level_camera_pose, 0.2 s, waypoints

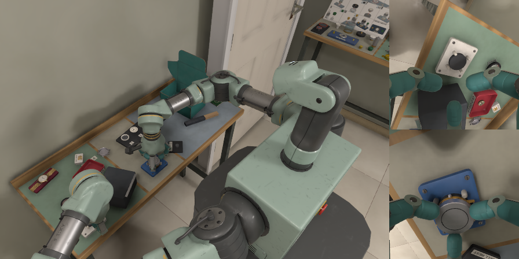R -108 886 670, 0 100 0, -3 0 100, 37, tips 0 -26 133, 24 14 132, -22 13 132. L -264 799 393, -26 95 19, -93 -20 -31, 31, tips 0 23 133, 20 -12 132, -20 -11 132. Base. Camera 918, 4 72 69, 100 -5 0
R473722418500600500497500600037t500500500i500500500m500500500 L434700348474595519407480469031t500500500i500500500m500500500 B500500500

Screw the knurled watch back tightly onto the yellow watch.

R473722417500600500550500586022t500511494i487492493m511493494 Lt500501499
